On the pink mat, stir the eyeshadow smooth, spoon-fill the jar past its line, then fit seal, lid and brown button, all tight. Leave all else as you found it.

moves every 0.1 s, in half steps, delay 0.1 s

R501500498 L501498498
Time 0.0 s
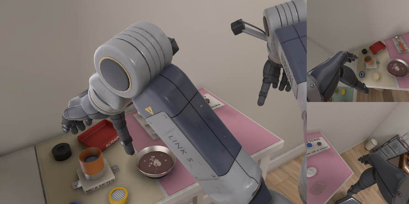C532 R569589397489599500567508574096t515488623i521606624m504606625r487607622l472604602e552567305 L471575347499599513577509437096t515512623i521394624m504394625r487393622l472396602e532587302

B503497500
B511489500
B521479501
B530470501
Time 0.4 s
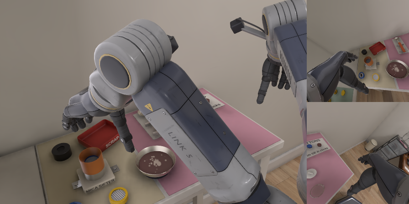C532 R569589404489599500567507574096t515488623i521606624m504606625r487607622l472604602e552567312 L471575355499599514577510437096t515512623i521394624m504394625r487393622l472396602e533587309

B536463501
R503502505 B540460501
B540460502
B537462502
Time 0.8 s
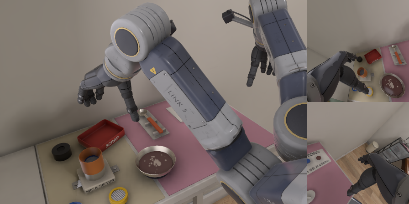C532 R570590428489599499567508574096t515488623i521606624m504606625r487607622l472604602e554567336 L472575378499599513577509437096t515512623i521394624m504394625r487393622l472396602e534587333

B532468501
B524476501
B514486500
hold
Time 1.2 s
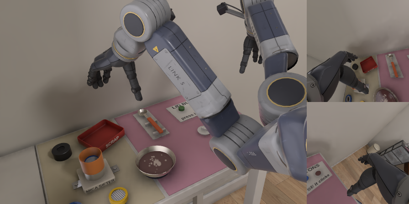C532 R571590444489599499566508574096t515488623i521606624m504606625r487607622l472604602e555567351 L473575395499599513577509437096t515512623i521394624m504394625r487393622l472396602e535587348

hold
hold
hold
hold
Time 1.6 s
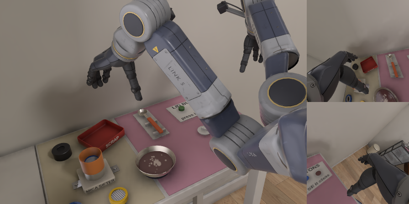C532 R571589442489599500566507574096t515488623i521606624m504606625r487607622l472604602e555567351 L473575392499599514577510437096t515512623i521394624m504394625r487393622l472396602e535587348

hold
hold
hold
hold
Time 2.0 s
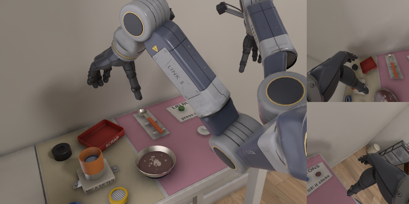C532 R571589443489599499566508574096t515488623i521606624m504606625r487607622l472604602e555567351 L473575393499599513577509437096t515512623i521394624m504394625r487393622l472396602e535587348

hold
Li500499500
Lt500505498i500494497m500497498r500499500
Lt499512494i500487493m500490494r500494497l500497498
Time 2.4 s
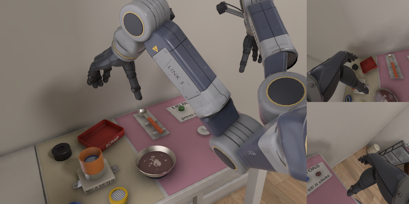C532 R571589443489599499566508574096t515488623i521606624m504606625r487607622l472604602e555567351 L473575393499599513577509437096t515513623i521394624m504393625r487393622l472396602e535587348

Lt499518489i500481488m500486491r500490494l500493495
Lt502520486i500481487m500480486r500481487l498485488
Lt499512490i500486488r500486489l498484486
Lt500506494i500492492m500490492
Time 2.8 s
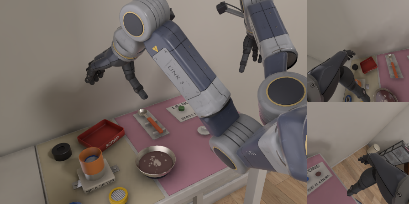C532 R571589443489599499566508574096t515488623i521606624m504606625r487607622l472604602e555567351 L473575393499599513577509437096t515535608i521372610m504372610r487375609l470380590e535587348

Lt500502497r500493494
Lr500495496l499496495
R503500500502498501500 L505500497500498500500t500496504i500506505m500505505r500504504l501503504
R509500505506496508500 L514504493500490497500i500506505m500505505r500505504
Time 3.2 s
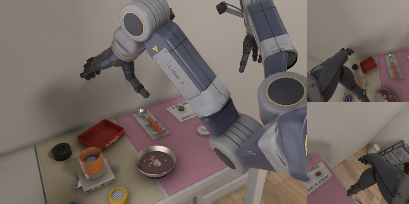C532 R571589443489599500566508575096t515488623i521606624m504606625r487607622l472604602e555568351 L473575393499599513578509438096t515535607i521371608m504370609r487371606l470378587e535587348

R515502513514492515500 L525512487498482493500i500506505m500506505r500505504
R521506521518488519500 L538532480497476492500t500496503i500504503m500505503r500503502
R526510525521484521500 L548552478497474492500t500496502l500499499e531544461
R528512529524484524500 L549564477497474492500t500496502m500501500
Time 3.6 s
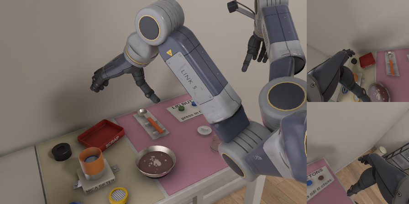C532 R575591449473595512556506582096t515488623i521606624m504606625r487607622l472604602e556571351 L482584389503599512589503454096t515529613i521378614m504377615r487377611l471382592e541593343

R528516532526486522500 L544572477497476492500t500490505i500507503m500504501
R528520532527486521500 L538580480497478492500t500499501i500501501m500501501
R528522532527486521500 L534582482495478493500t500493504i500505503m500503502
R528526532527488521500 L532584485497480495500t500507496i500497499m500498500
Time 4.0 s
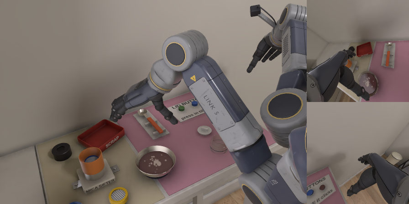C532 R580595456458587524548498588096t515488623i521606624m504606625r487607622l472604602e561580353 L490600385506599510595497469096t515524616i521381616m504379616r487377611l471382592e548603330

R526528531528488522500 L527580487497482495500t500504498m500499500
R523530525530488521500 L518568489497484495500
R518530521528488519500 L511550494498490496500
R512526516524490515500 L505524497
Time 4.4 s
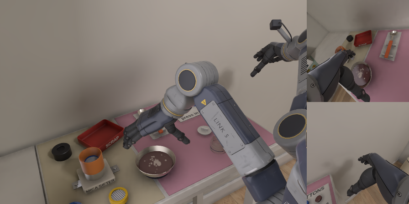C532 R584602463443573537540486590096t515488623i521606624m504606625r487607622l472604602e574595353 L494615383509599509598493480096t515528614i521379615m504378616r487377611l471382592e551608320

R509518511516494512500 L503506497500498500500
R505508504509498508500
hold
hold
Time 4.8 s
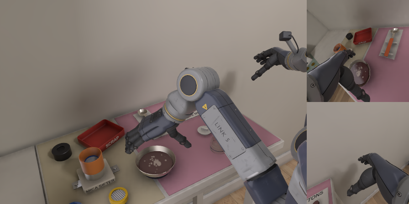C532 R585604465438567541539481590096t515488623i521606624m504606625r487607622l472604602e580599351 L495616383509599509598493481096t515528614i521379615m504378616r487377611l471382592e551609319

hold
hold
hold
R501496496 L501496498
hold
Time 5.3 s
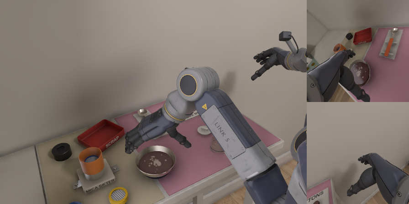C532 R585604464438567541539481590096t515488623i521606624m504606625r487607622l472604602e580599351 L495616383509599509598493481096t515528614i521379615m504378616r487377611l471382592e551609319

L501498498
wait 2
L501524498
L501546498
L501546496500502500500
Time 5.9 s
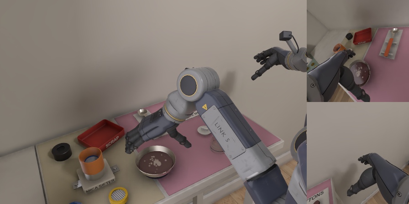C532 R585604464438567541539481590096t515488623i521606624m504606625r487607622l472604602e580599351 L495619383509599509598493480096t515528614i521379615m504378616r487377611l471382591e551610316

L501534496
L503524497
L507518498
L508512497
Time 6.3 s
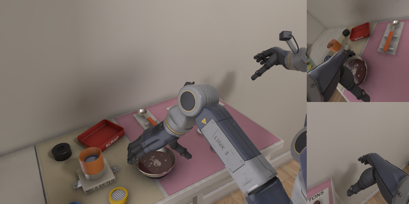C532 R585604464438567541539481590096t515488623i521606624m504606625r487607622l472604602e580599351 L495627383509599509598493480096t515528614i521379615m504378616r487377611l471382591e550611311

L508506497
L507500498
L504500498
hold
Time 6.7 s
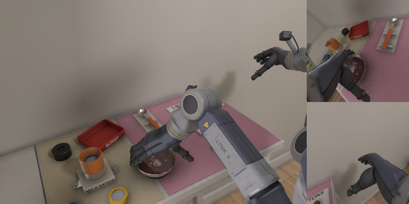C532 R585604464438567541539481590096t515488623i521606624m504606625r487607622l472604602e580599351 L496628382509599509598493480096t515528614i521378614m504378616r487377611l471382591e551611310

hold
hold
Lt491500500
Lt480490503
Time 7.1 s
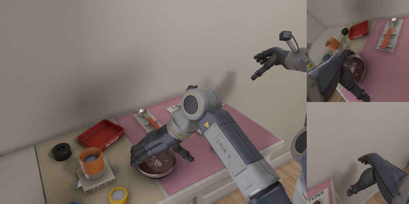C532 R585604464438567541539481590096t515488623i521606624m504606625r487607622l472604602e580599351 L496628382509599509598493480096t513528614i521378614m504378616r487377611l471382591e550611310

Lt483480507
Lt493473508
Lt503468507
Lt507459505
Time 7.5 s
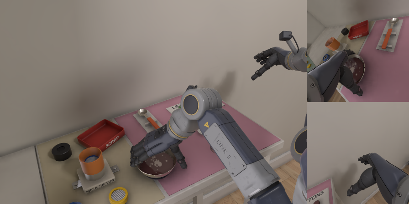C532 R585604464438567541539481590096t515488623i521606624m504606625r487607622l472604602e580599351 L497628382509599509598493480096t499498623i521378614m504378616r487377611l471382591e550611310

Lt509452500
Lt510452496i499503501r501503502
Lt507459495i498507503r502508504
Lt504464495m500505502r504510505l501500500
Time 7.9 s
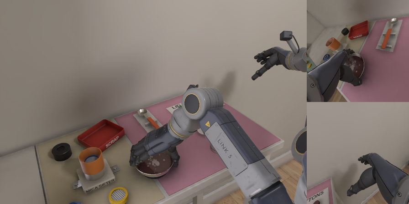C532 R585604464438567541539481590096t515488623i521606624m504606625r487607622l472604602e580599351 L497627382509599509598493480092t505481625i522374611m504374614r486372608l471381590e551611310

Lt501467495i497508505r505510506
Li496508505m500506503l502501501
L498502499t500467495r505510506
L498494499
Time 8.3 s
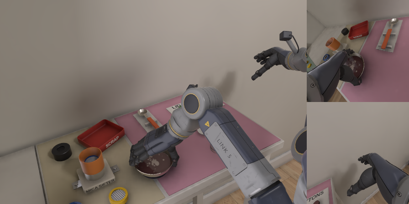C532 R585604464438567541539481590096t515488623i521606624m504606625r487607622l472604602e580599351 L497627382509599509598493480093t503481625i522374611m504374614r486371608l471381590e551611311

L501484498
L519474503
R503498497 L543470508
L566480512
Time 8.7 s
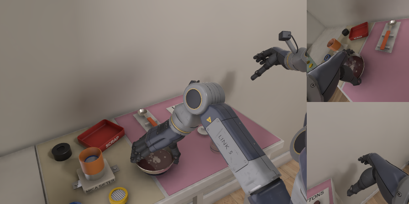C532 R585604464438567541539481590096t515488623i521606624m504606625r487607622l472604602e580599351 L501623383509599509598493480093t502481625i522374611m504374614r486371608l471381590e551611312

L578496515
L569502512
L553504509
L530502505
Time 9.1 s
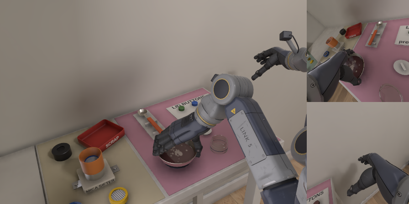C532 R585604464438567541539481590096t515488623i521606624m504606625r487607622l472604602e580599351 L516624387509599509598493480093t502481625i522374611m504374614r486371608l471381590e553611311

hold
hold
hold
hold
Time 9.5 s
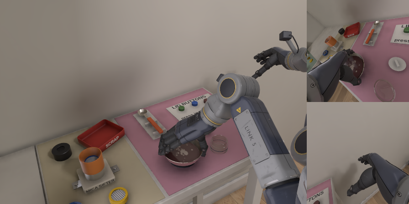C532 R585604464438567541539481590096t515488623i521606624m504606625r487607622l472604602e580599351 L517624387509599509598493480093t502482625i522374611m504374614r486371608l471381590e554611311

L500506500
L500516500
L501518498
L501512498
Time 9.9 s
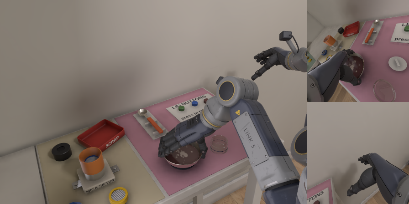C532 R585604464438567541539481590096t515488623i521606624m504606625r487607622l472604602e580599351 L517627387509599509598493480093t502481625i522374611m504374614r486371608l471381590e553612309

L501506498
hold
hold
Lt487505497i501494495m500488495r500500501l500502502
Lt479532489i501491492m500485492
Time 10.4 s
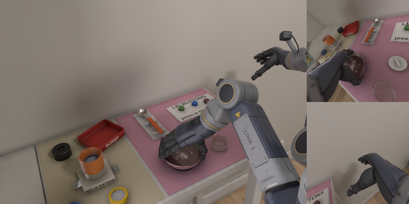C532 R585604464438567541539481590096t515488623i521606624m504606625r487607622l472604602e580599351 L517627387509599509598493480095t500482624i522373610m504371613r486369607l471381590e553612309

Li502490492m500488495r500501502l500501501
Lt489525490i501497498m500496500r500503504l500501501
L503502497i500503504m500504504r500504504
L501502498i499506505m500506504r500505504
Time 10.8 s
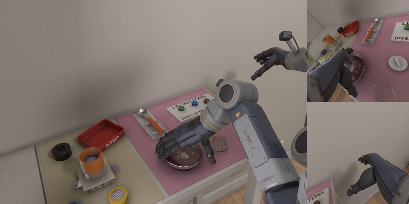C532 R585604464438567541539481590096t515488623i521606624m504606625r487607622l472604602e580599351 L517628387509599509598493480096t480512614i524365604m504360609r486369609l471381591e553612309

Lr500505503
Li500502502r500504501
Lm500501501r500501498
Lr500498495
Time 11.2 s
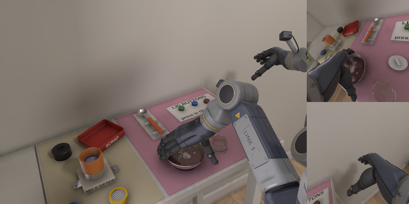C532 R585604464438567541539481590096t515488623i521606624m504606625r487607622l472604602e580599351 L517628387509599509598493480096t480515612i523369609m504365612r486374611l471382591e553612309

Lr500495495
Li500501501m500500502r500496500
L500494497i501501501m500499503r500501504
L500470497i501501501m500500503r500502504e511494518
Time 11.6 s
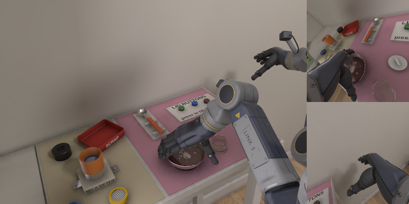C532 R585604464438567541539481590096t515488623i521606624m504606625r487607622l472604602e580599351 L517628387509599509598493480096t480515612i523370610m504365614r485369608l471382591e553612309

L501448498i501501501r499500502
L503450500
L501462498i500500501m500500501
L500478497
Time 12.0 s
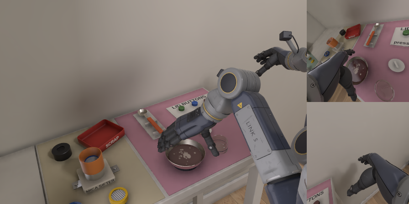C532 R585604464438567541539481590096t515488623i521606624m504606625r487607622l472604602e580599351 L517619387509599509598493480096t480514612i524371611m504365616r485369610l471382591e555610315

hold
hold
hold
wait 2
L500502497
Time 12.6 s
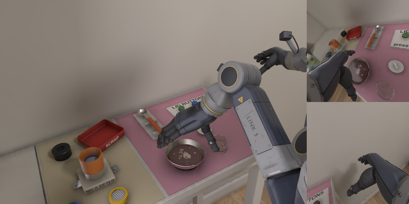C532 R585604464438567541539481590096t515488623i521606624m504606625r487607622l472604602e580599351 L517617387509599509598493480096t480514612i524371611m504365617r485369611l471382591e555609315

hold
hold
L501498498
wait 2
Lt504500502i500503502m500502501r500502501
Lt514500506i500511507m501509504r500521508l501509507
Lt526499509i500518511m502519507r503569501l503539515
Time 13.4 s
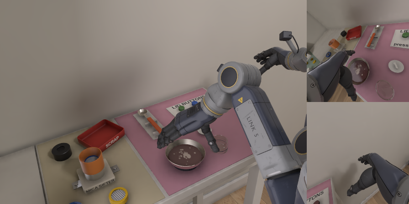C532 R585604464438567541539481590096t515488623i521606624m504606625r487607622l472604602e580599351 L517617387509599509598493480096t482514613i524373613m504366617r485371611l471382591e555610315

Lt529498508i500519510m502524507r505583471l506570498
Lm502519504r504562451l507567466
Lt511498502m501510502r502524459l505539457
Lr501504482l502509469
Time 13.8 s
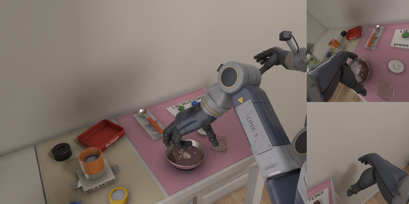C532 R585604464438567541539481590096t515488623i521606624m504606625r487607622l472604602e580599351 L517617387509599509598493480096t512513623i524393624m506392625r490459580l478459580e555610315

hold
Lr501500498
Lr500500498
Lr500500498l500500499
Lr500499497
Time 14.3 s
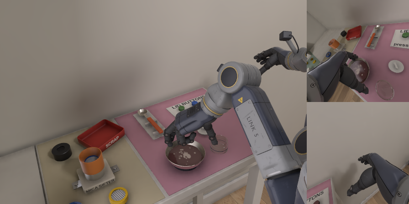C532 R585604464438567541539481590096t515488623i521606624m504606625r487607622l472604602e580599351 L517617387509599509598493480096t515512623i524394624m507393625r490460568l479461560e555610315

Lr500500498
Lr500500498
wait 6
R494498498507494495500 L491494511500490500500t500494501i500505501m500503500
R484498497512488492500 L479490527499482502500t500484501i500514501m500511500
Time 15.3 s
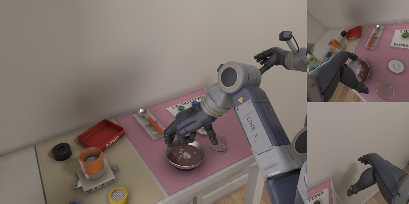C532 R585604464438567541537478590096t515488623i521606624m504606625r487607622l472604602e581600350 L516617388508599509598493483096t515511623i524395624m506394625r490460566l479461560e556609317

R476500497516482490500 L470490543497474503500t500484501i500515501m500512500
R470500498519478487500 L461490557499468504500t500487500i500512500m500512500
R466500497520478486500 L453492563499466504500t500487500i500512500m500512500
R461498496523478486500 L452496564499468504500t500485500i500512500m500512500
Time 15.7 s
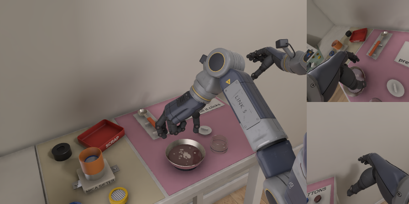C532 R578604464438567541520463591096t515488623i521606624m504606625r487607622l472604602e591605348 L507615400504600508600495506066t515492624i524413625m506409625r490460566l479461560e556601333

R461498496523476486500 L452500564502468504500t500485500i500512500m500512500
R463498497522476487500 L453504563502466504500i500512500m500512500
R466500497520478486500 L456508560502466504500t500498500i500505500m500512500
R470500495520478486500 L462512552502468504500t500499500i500505500m500505500
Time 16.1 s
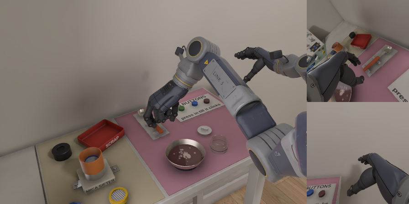C532 R570604464438567541499447585096t515488623i521606624m504606625r487607622l472604602e603610348 L496616415499600509595498531037t515478624i524427625m506425626r490460566l479461560e551588348

R477498496518480489500 L471514539502474504500t500502500i500501500m500502500
R484498497515486492500 L482512524502480504500t501487497i499508498m500506498r500500499l500500499
R493498496508492497500 L492506509502488501500t500498500i500501500m500503500r499500500l501500500
Lt501487497i499507499m500507498r500500499l500500499
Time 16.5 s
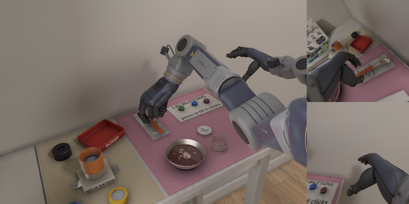C532 R566604464438567541486439578096t515488623i521606624m504606625r487607622l472604602e613613351 L492618421495599509589500546026t516472623i523432624m506431625r490460566l479461559e545578355

R501498496 L500500497t499505501i500497501m500499501r500500501l500500501
hold
hold
L500516494502502501500t500503501
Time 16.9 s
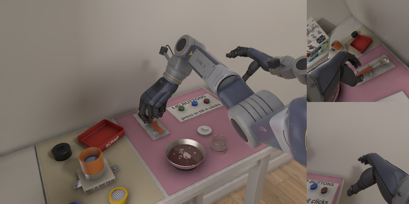C532 R566604464438567541486439578096t515488623i521606624m504606625r487607622l472604602e613613351 L491619421496599509589500546031t515476624i523430625m506430625r490460567l478461560e545578355

L500532494500504503500r500500499
L500532494
L498522496500502500500
L501512496
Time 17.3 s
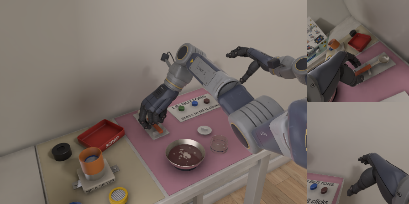C532 R566604464438567541486439578096t515488623i521606624m504606625r487607622l472604602e613613351 L491625421495599509590501544032t515477625i523430625m506430625r490460566l478461560e545581354

hold
hold
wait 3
L498496496
hold
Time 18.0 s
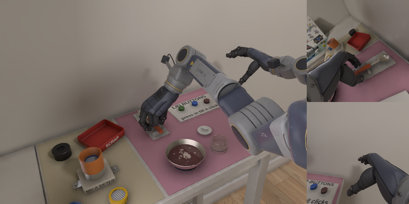C532 R566604464438567541486439578096t515488623i521606624m504606625r487607622l472604602e613613351 L492625421495599509590500544032t515477625i523430625m506430625r490460566l478461560e545581353

L500498497
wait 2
Lt500495500i500504500m500505500
Lt500487500i500512500m500512500
Lt500493500i500507500m500506500
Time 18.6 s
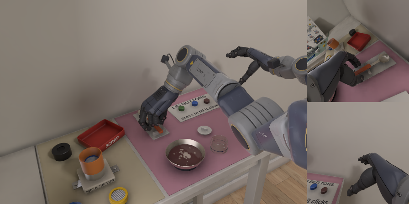C532 R566604464438567541486439578096t515488623i521606624m504606625r487607622l472604602e613613351 L491625421495599509590500544028t515474625i523432626m506433626r490460566l478461560e545581353

Lt501485496i499508498m500507497r500500499l501500499
Lt500497500i500504500m500503500r500500501l501500500
Lt502484495i499509498m499509497r500500499l500500499
Lt504466483i497519492m499518491r500500497l500500498
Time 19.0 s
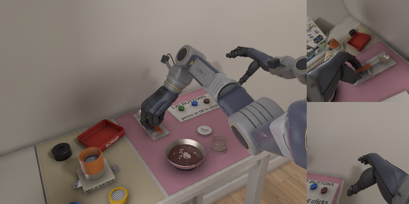C532 R566604464438567541486439578096t515488623i521606624m504606625r487607622l472604602e613613351 L491625421495599509590500544010t515466624i523440626m506440625r490460566l479461559e545581353

Lt508452468i496525487m498524485
L500496497t506459475i497522489m498521488r500500497l501499497
L500484497502502501500t505462479i498521491m497520490r500500497
L500472497500506503500t504466482i499519492m498518491l501499498
